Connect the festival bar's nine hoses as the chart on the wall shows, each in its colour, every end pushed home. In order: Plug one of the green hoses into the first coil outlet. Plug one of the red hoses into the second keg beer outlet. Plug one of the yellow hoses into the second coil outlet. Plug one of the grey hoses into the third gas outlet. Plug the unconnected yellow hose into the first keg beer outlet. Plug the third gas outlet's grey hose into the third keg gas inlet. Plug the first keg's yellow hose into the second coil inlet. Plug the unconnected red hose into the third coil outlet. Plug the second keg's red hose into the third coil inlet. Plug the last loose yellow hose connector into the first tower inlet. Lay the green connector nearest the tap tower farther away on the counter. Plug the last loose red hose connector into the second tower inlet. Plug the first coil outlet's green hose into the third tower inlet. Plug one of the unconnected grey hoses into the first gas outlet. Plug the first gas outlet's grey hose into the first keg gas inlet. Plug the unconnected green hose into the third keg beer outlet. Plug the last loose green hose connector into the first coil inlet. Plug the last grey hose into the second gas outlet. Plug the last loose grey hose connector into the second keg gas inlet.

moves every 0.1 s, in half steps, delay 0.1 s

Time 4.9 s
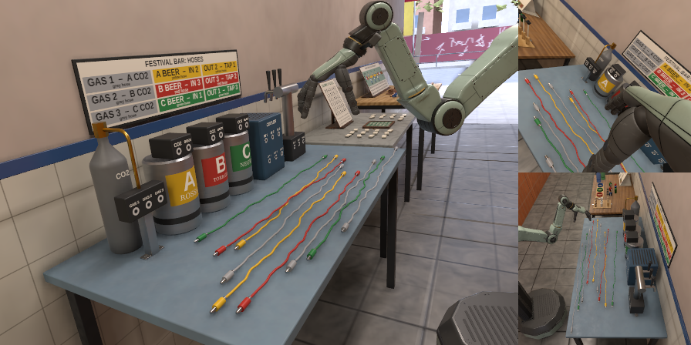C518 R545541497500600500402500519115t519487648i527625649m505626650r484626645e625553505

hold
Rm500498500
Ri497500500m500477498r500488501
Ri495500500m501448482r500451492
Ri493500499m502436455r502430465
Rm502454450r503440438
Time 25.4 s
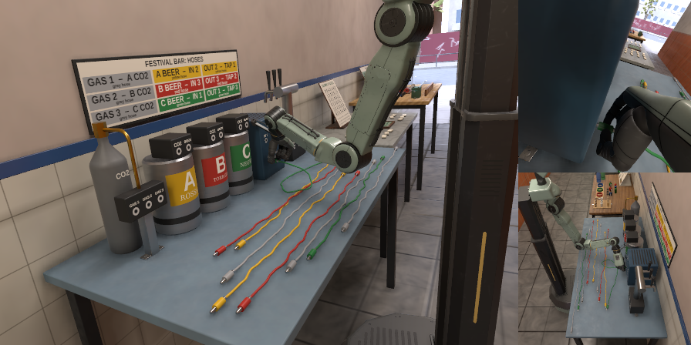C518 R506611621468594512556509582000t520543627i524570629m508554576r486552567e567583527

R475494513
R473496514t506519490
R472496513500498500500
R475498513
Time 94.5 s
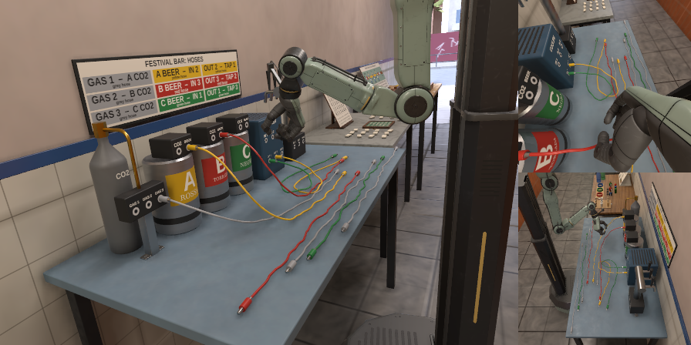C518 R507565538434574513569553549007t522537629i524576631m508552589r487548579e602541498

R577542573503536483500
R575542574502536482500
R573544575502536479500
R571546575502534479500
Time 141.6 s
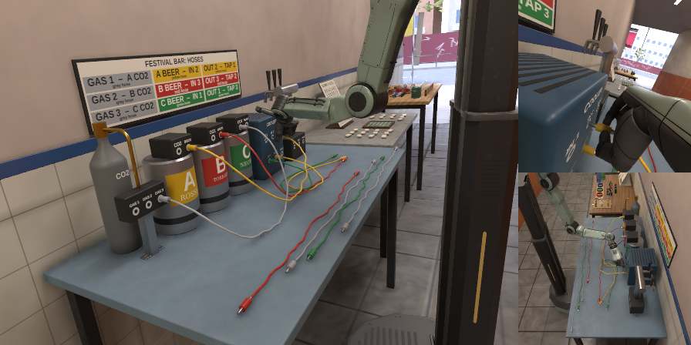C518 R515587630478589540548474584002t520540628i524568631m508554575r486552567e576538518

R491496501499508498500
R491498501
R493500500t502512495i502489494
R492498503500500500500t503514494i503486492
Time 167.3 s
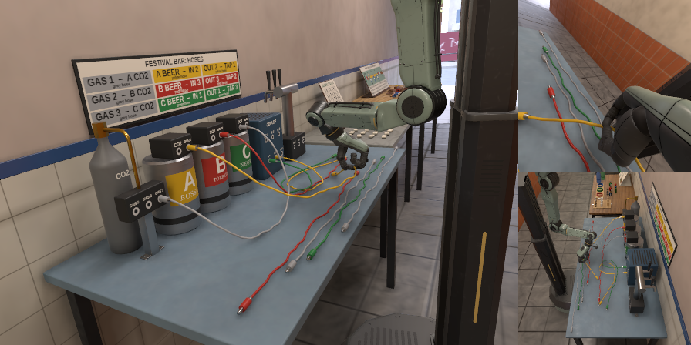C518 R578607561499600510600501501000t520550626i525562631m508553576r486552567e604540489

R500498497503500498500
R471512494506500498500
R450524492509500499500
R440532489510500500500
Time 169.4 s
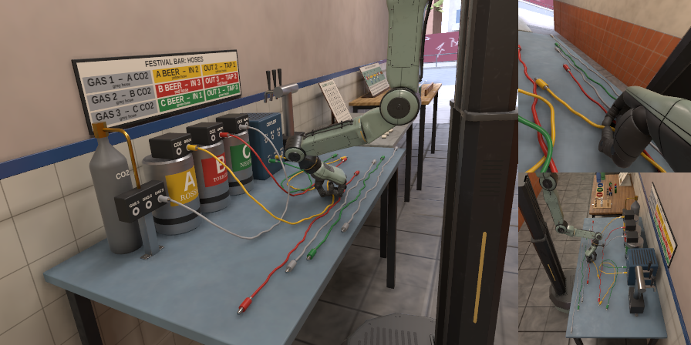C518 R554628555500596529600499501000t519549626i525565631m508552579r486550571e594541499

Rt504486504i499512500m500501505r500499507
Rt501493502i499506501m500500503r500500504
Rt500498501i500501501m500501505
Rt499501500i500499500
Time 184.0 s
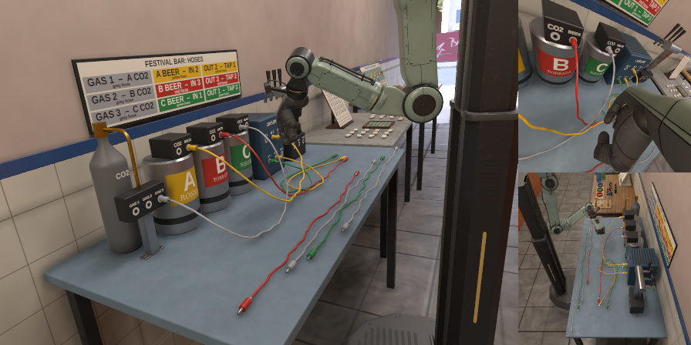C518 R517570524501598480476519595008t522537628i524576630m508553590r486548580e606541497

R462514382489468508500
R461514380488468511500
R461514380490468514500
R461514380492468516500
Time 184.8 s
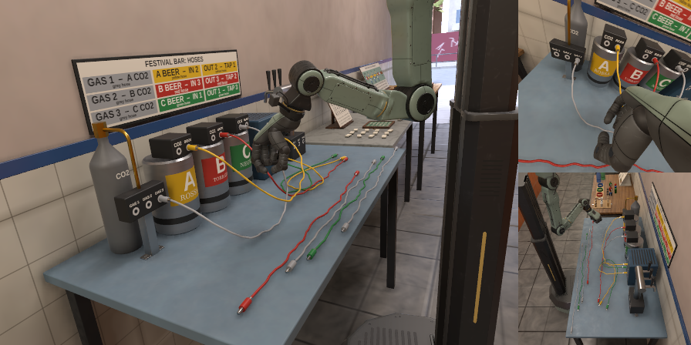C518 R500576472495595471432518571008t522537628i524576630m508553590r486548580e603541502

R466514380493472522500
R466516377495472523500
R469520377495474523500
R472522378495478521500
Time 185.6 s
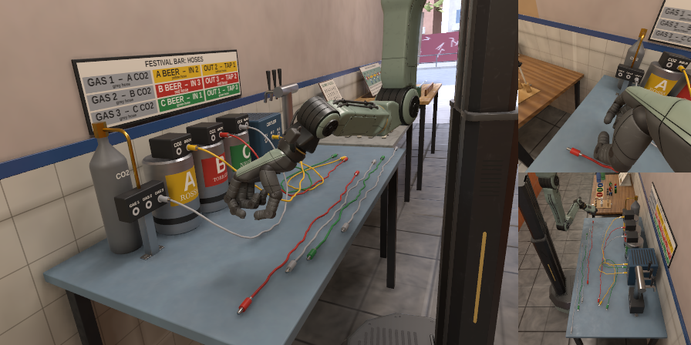C518 R487584424480591463412499547008t522537628i524576630m508553590r486548580e590541495

R493520476
R496512488
R499506496
R499502498
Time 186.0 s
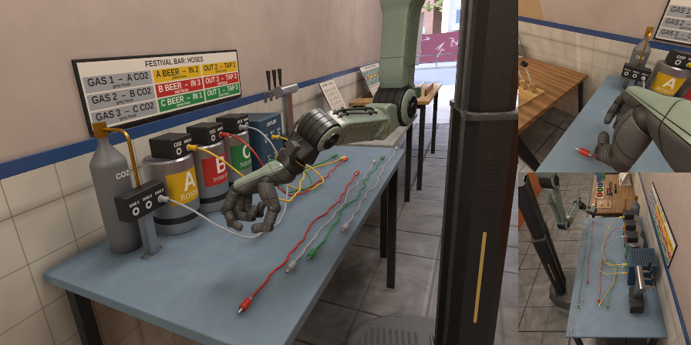C518 R486588419479590462412499547008t522537628i524576630m508553590r486548580e587541492

hold
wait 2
R500508500e501508502
R500524500e500522500
R500538500e501536502
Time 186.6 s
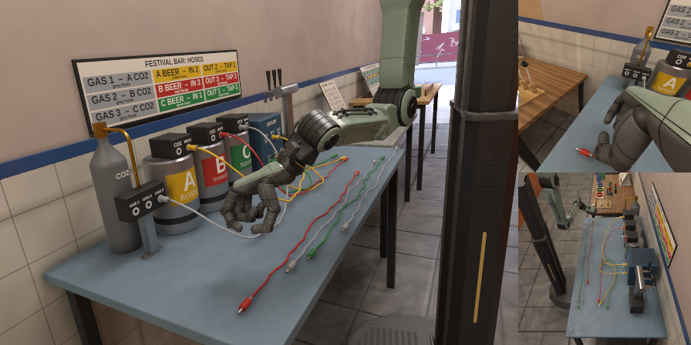C518 R486589419479590462412499547008t522537628i524576630m508553590r486548580e587541491

R500548500e501542502
R500554500e501542502
R500546500e500540500
R500536500e500540500
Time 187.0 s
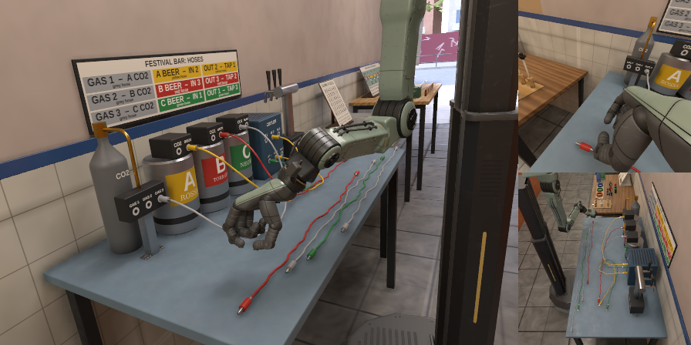C518 R486600419479590462412499547008t522537628i524576630m508553590r486548580e587550491

R500536500e500540500
R500540500e500540500
R500540500e500540500
R500534500e501540502
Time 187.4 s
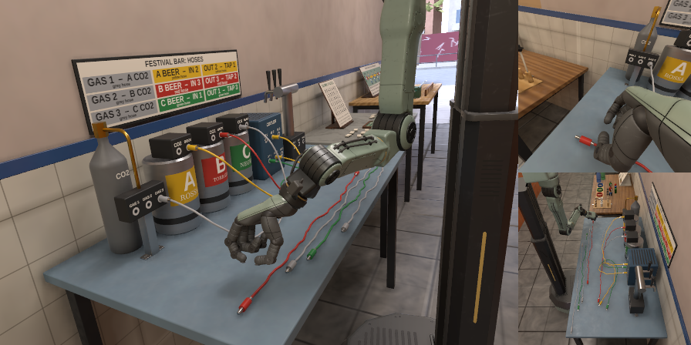C518 R486608419479590462412499547008t522537628i524576630m508553590r486548580e587559491

R500522500e500538500
hold
hold
hold
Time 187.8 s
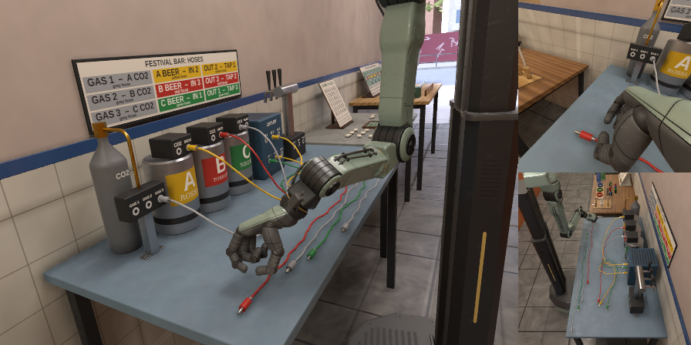C518 R486613419478590462412499547008t522537628i524576630m508553590r486548580e587566491

hold
hold
R501512502501500502500
R500522503
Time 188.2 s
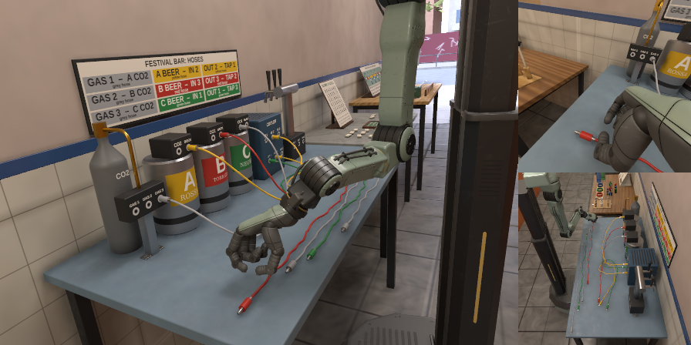C518 R486613419478590462412498547008t522537628i524576630m508553590r486548580e587566491

R500522503
R500514500
R500510500
R500506500
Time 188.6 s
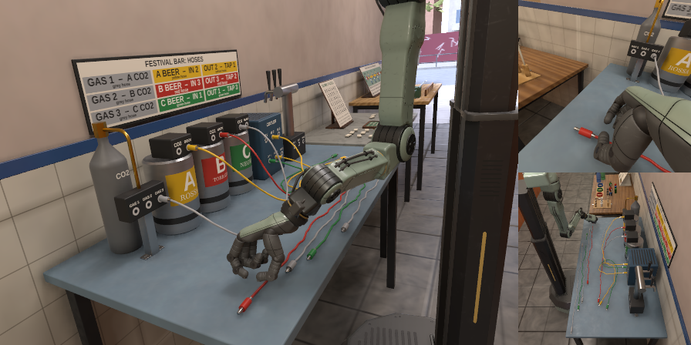C518 R486618419478590463412498547008t522537628i524576630m508553590r486548580e587566492

hold
hold
hold
R495510489
R488522479
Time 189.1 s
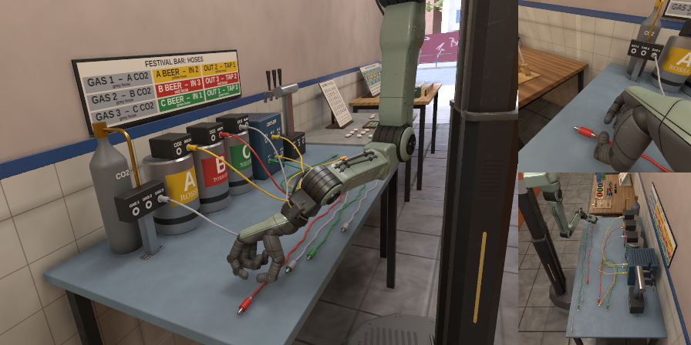C518 R486618419478590463412498547008t522537628i524576630m508553590r486548580e587566492

R483530473
R484534470
R487532475
R492528486
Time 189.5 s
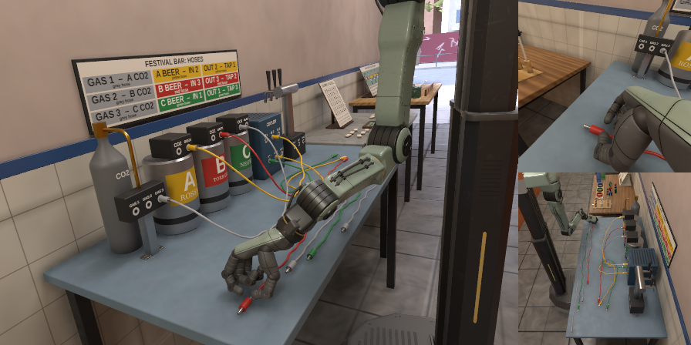C518 R482625413478590463412498547008t522537628i524576630m508553590r486548580e582565486

R497520492
R499514496
Rt500500501
Rt500499502
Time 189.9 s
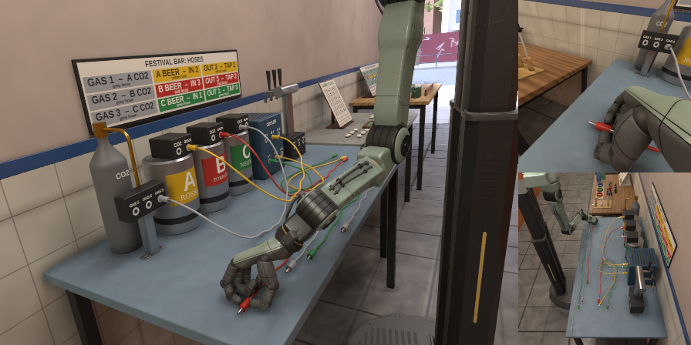C518 R481628411478590462412498547007t522538627i524576630m508553590r486548580e580564484

hold
hold
Rt500501502i500497500
Rt500503501i500495500
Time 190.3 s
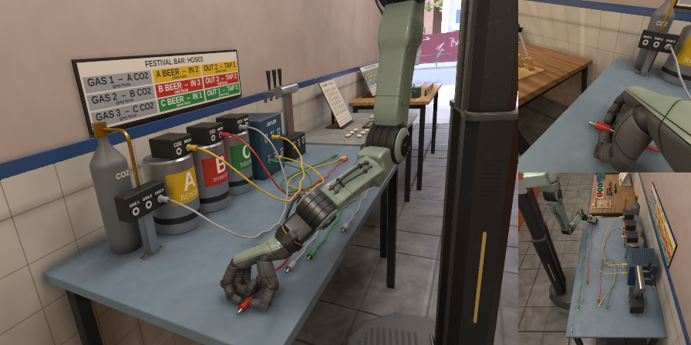C518 R481628411478590462412498547007t522538627i524576630m508553590r486548580e580564484

hold
Ri501495500
Rt500501499i501497498m500500499
Rt501509496i502489494m500500497r500500497
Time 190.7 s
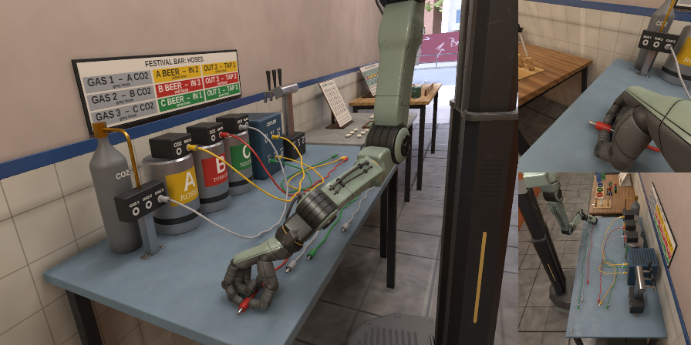C518 R481628411478590462412498547003t523540628i524571631m508553590r486548580e580564484

R498506501t502518491i504483489m500499496r500500496
Rt502520491i504482489m500500496
Rt502521490i504481489m500500496r500500497
Rm500500496r500500497
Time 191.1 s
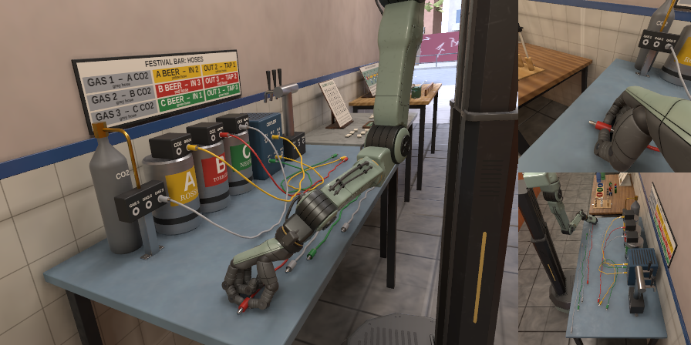C518 R481629411478590462412498547000t523541626i524569629m508552585r486548576e580564484

Rm500500496r500500497
Rm500500496r500501497
Rm500500496r500501497
hold
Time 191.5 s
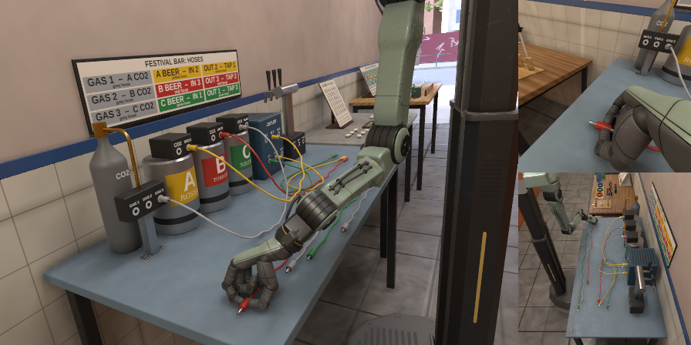C518 R481629411478590462412498547000t523542627i525569629m508553580r486549572e580564484

R500506503m500501497r500501497
hold
hold
R496482508m500501499r500502498
R493458517500502500500
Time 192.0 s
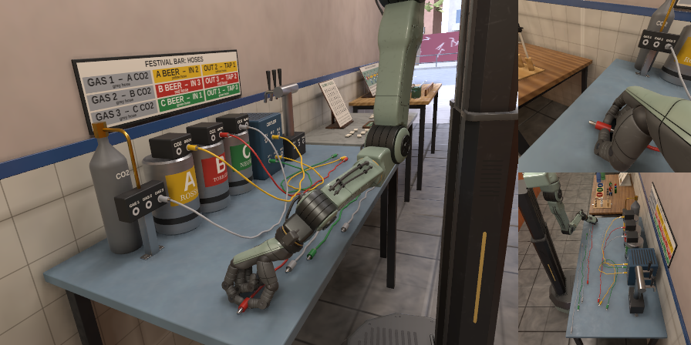C518 R481629411478590462412498547001t523542627i525569629m508553576r486550569e580564484

R481430526499510498500
R472416540498520497500t502518491i503483490
R465410554498526497500t502520489i504481489
R464412567499530496500
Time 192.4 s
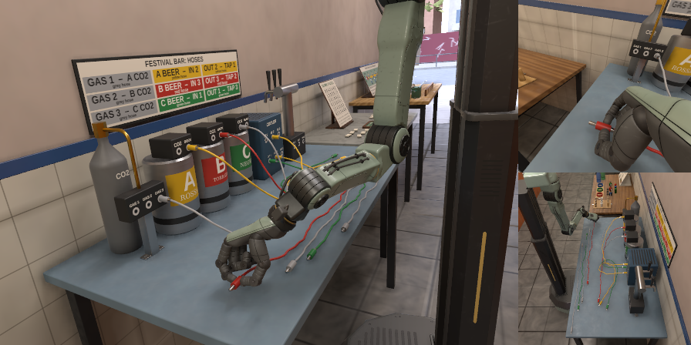C518 R477615417476590463416499554001t523542627i525569630m508554576r486552567e580564485

R471416580498534494500t503520489
R481422590498536494500
R494430598501536494500
R504436603501536494500
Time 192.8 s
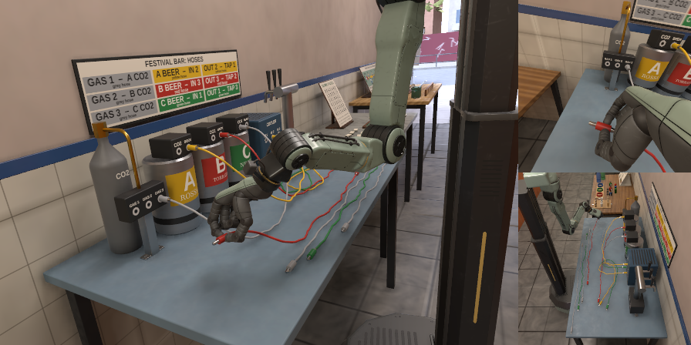C518 R471597434471590467431504572001t522542627i524569630m508554576r486552567e578564486

R514444606499536496500
R522452610499536496500
R530458611501534494500
R539462613502532496500
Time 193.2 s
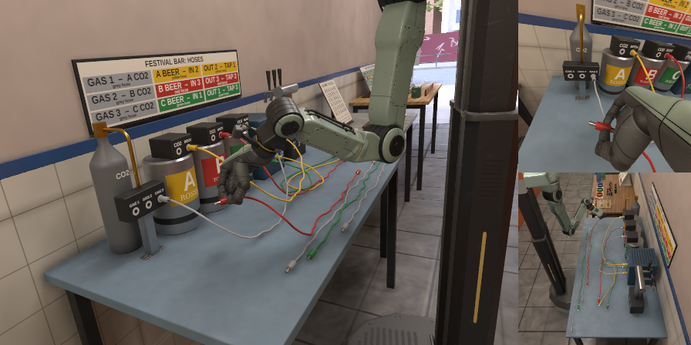C518 R474584457466591475453507588001t522542627i524569630m508554576r486552567e578564489

R543468612500530497500
R549474613500530497500
R553476612500530497500
R556480613500528497500
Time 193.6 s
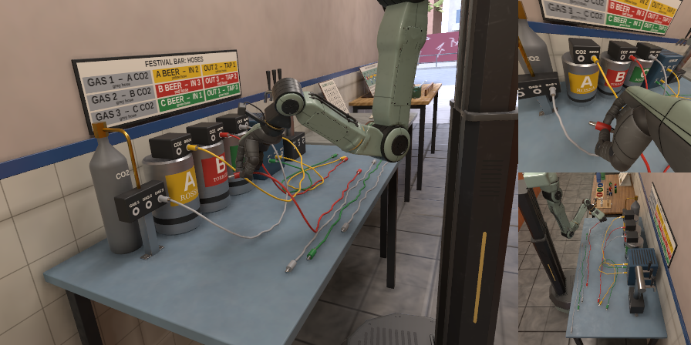C518 R483577482463591482474509596001t522542627i524569630m508554576r486552567e584566494

R559484613500526497500
R560488612500526497500
R562490611499524498500
R563492610500524500500
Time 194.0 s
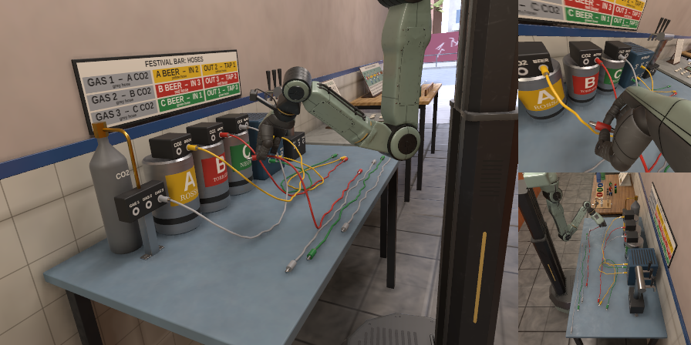C518 R495573507462592488493510599001t522542627i524569630m508554576r486552567e593566499

R564496607502522499500
R560500602502520499500
R555502594500518500500
R552502586500518500500
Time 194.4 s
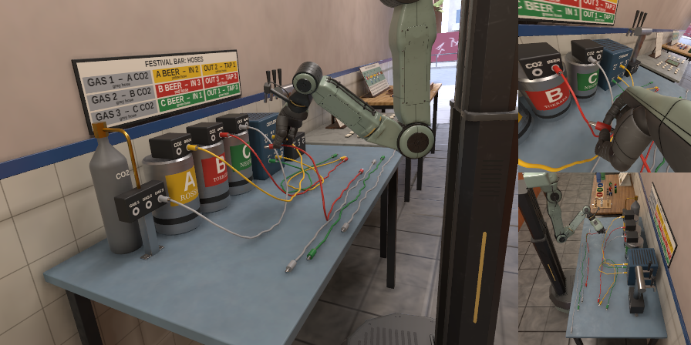C518 R508572530460591492508512599001t522542627i524569630m508554576r486552567e603566498

R552502583502516499500
R549504583500514500500
R548506581500514500500
R548508581500514500500
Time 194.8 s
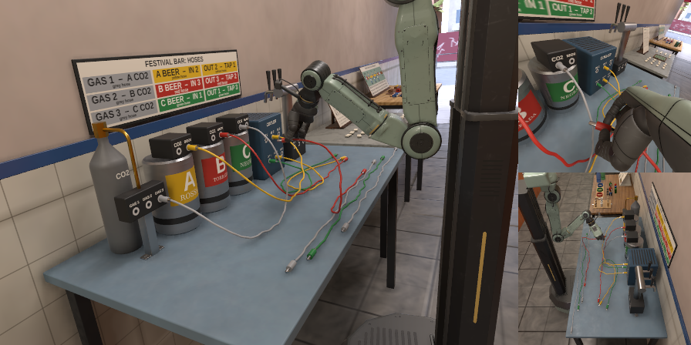C518 R519573549459591494519514597001t522542627i524569630m508554576r486552567e607565494

R547510580500514500500
R547512580500514500500
R548512584500514500500
R547516587500512500500
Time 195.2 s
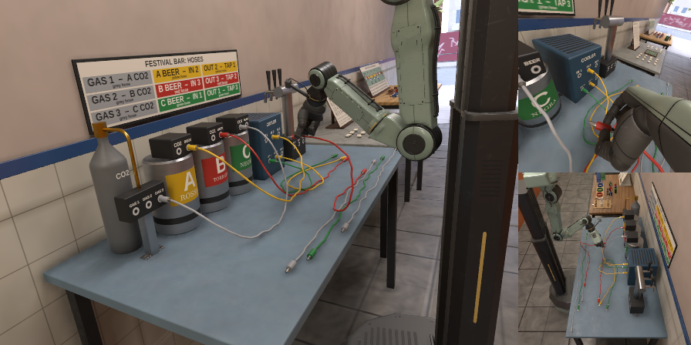C518 R529575566458591497528516595001t522542627i524569630m508554576r486552567e604565491

R548518591498512501500
R551522599498514501500
R551526606498514501500
R550534612497514502500
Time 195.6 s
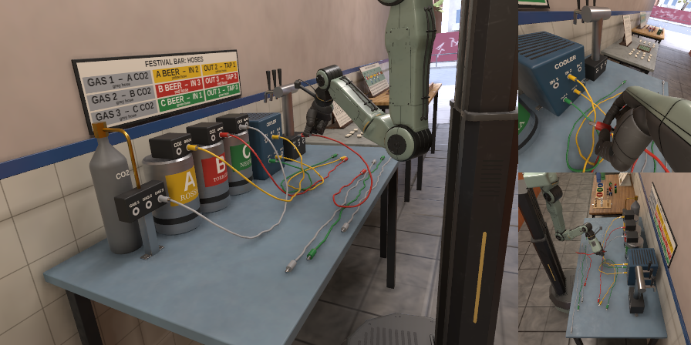C518 R540579586457590498536519592001t522542627i524569630m508554576r486552567e597566495

R544538613495514503500t504521488i504482490
R535544615494514502500
R522550614494512502500
R506556609494510502500
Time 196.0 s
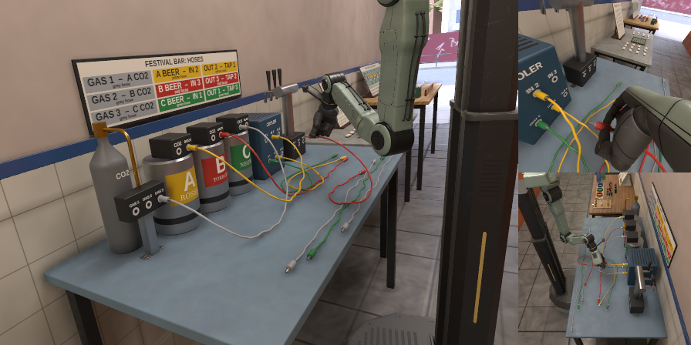C518 R549587611454589498543525587001t523542627i524569630m508554576r486552567e591566509

R490560600494510502500
R467562588494510502500
R447562574495508503500
R433554555497504502500
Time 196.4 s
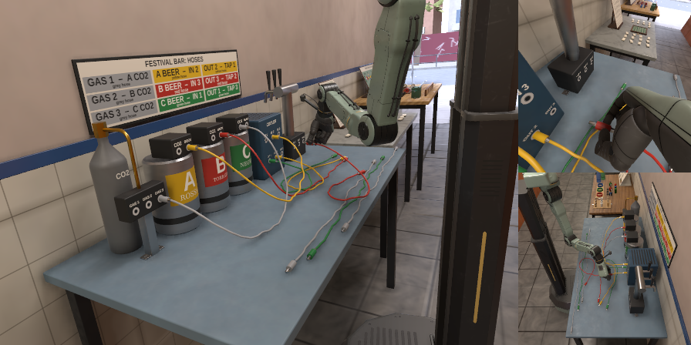C518 R546600632452587495548531582001t523542627i524569630m508554576r486552567e586562527

R431544537498498501500
R439530524
R454518515501498502500
R470508509
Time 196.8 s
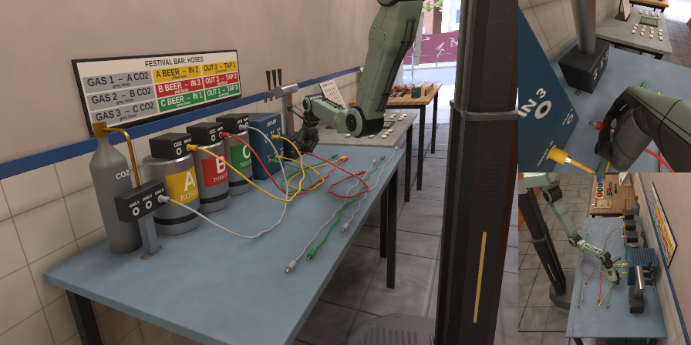C518 R532610641450587492547535581001t523542627i524569630m508554576r486552567e580557538

R482502506
Rt504519489i504482490
Rt503515492i503486493m500500499r500500499
R500500500t503511494i502490496m500501498r500501498
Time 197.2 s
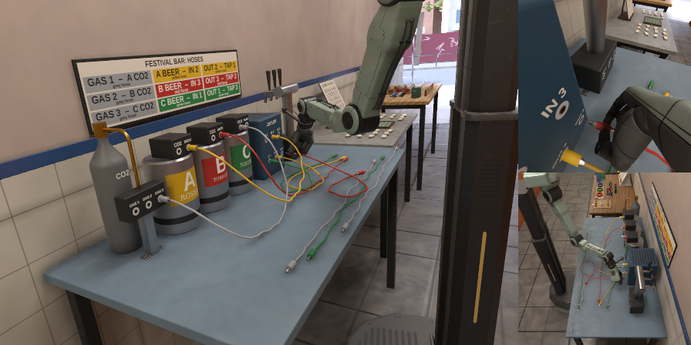C518 R528611643450586492547535581001t523542627i524569630m508554576r486552567e578556540

Rt502509496i501493497r500500499
Ri500492496
Rm500499501r500500501
hold
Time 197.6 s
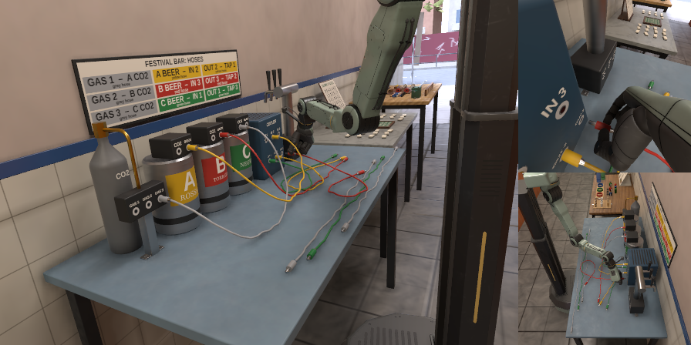C518 R528611643450586492547534582002t524542627i524570631m508555574r486552566e578556540

hold
hold
R498500501
hold
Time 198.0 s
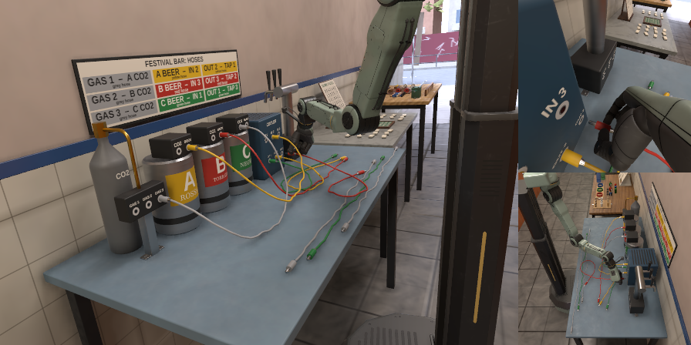C518 R528611643450586492547534582001t524542627i524570631m508554575r486553567e578556540

hold
hold
hold
hold
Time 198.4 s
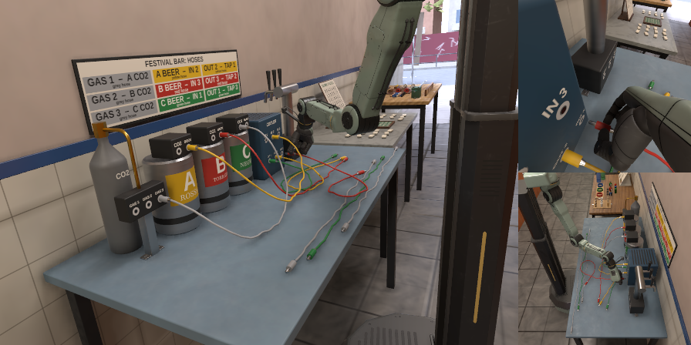C518 R528611643450586492547534582001t524542627i524570631m508554575r486553567e578556540

hold
hold
hold
hold
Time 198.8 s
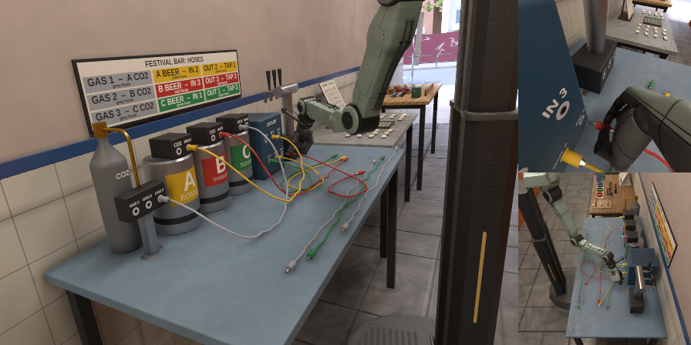C518 R528611643450586492547534582001t524542627i524570631m508554575r486553567e578556540

hold
hold
hold
hold
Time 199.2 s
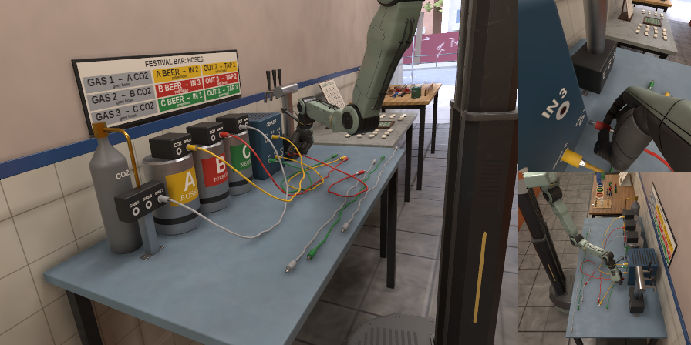C518 R528611643450586492547534582001t524542627i524570631m508554575r486553567e578556540

hold
R494500502
R488500504
R485500506
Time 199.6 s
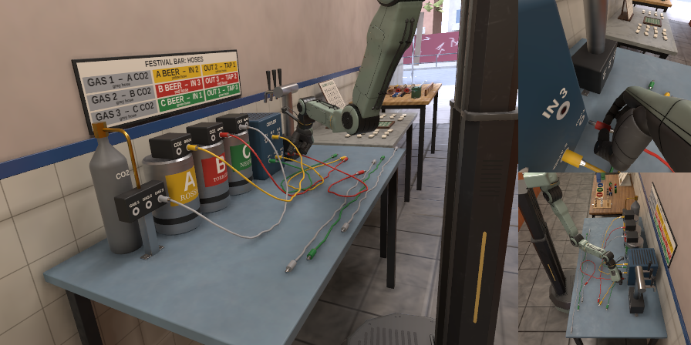C518 R527611643450586492547534582001t524542627i524570631m508554575r486553567e577556541

R487500507t501508496i502491495r500499501
R489500505
R491500504
R492500503501502502500
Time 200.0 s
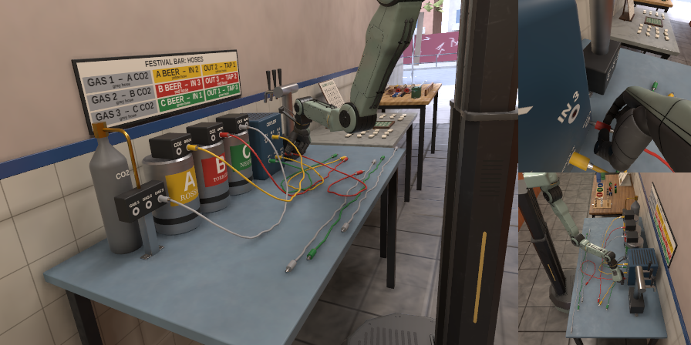C518 R524611645450586492547534582001t524542627i524570631m508554575r486552567e576555542

R493498500502502503500
R493498500
R491498501
R492498506t501511495i502489494
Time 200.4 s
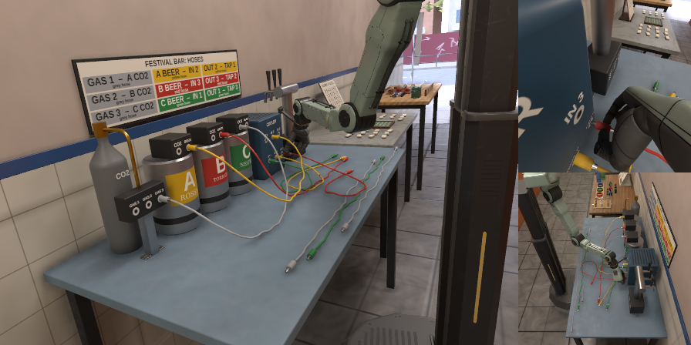C518 R523611645449586493547534581001t524541627i525570630m508554575r486552567e575555542

R493498507t501513494i502487493m500500501
R492498506t502515493i503485492
R491500501t503517491i504483490
R491500501t504519490i504481488
